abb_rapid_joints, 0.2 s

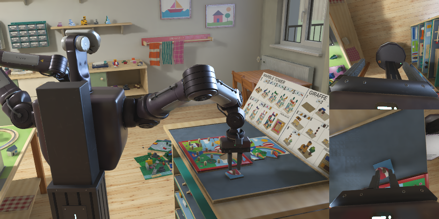R joints 52 145 -80 123 -61 18 72, 109 -560 50, 0 0 -100, -5 100 0, 24. L joints 162 43 -117 141 -65 51 -173, 283 138 205, 0 0 -100, 0 -100 0, 110. Torso joints 584. Base. Camera -983 -361 667, 95 6 -32, 5 -100 -4
T_ROB_R: MoveAbsJ [51.5,145.5,-79.9,122.9,-61.2,18.5,72.2], vmax, fine, tool0;
T_ROB_R: g_MoveTo 23.7;
T_ROB_L: MoveAbsJ [161.7,42.9,-116.9,141.1,-64.9,50.8,-172.7], vmax, fine, tool0;
T_ROB_L: g_MoveTo 110.0;
Set_torso [584.0];
Set_base [0.0,0.0,0.0];

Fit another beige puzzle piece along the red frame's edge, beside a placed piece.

T_ROB_R: MoveAbsJ [51.4,145.5,-79.8,122.7,-61.3,18.7,71.6], vmax, fine, tool0;
